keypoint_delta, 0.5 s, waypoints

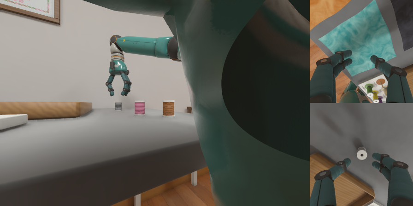R -176 -50 494, 1 100 0, 95 -1 -31, 51, tips 0 -34 146, 12 34 147, -12 34 147. L -651 -84 -56, 0 100 1, 14 -1 99, 43, tips 0 31 145, 12 -30 146, -12 -30 147. Base. Head -43 0. Camera 37, 0 0 100, 100 0 0

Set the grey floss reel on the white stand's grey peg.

R500535499510501497490501504t500505500i500495500m500495500 L500500500501500505499500496t500500500i500500500m500500500
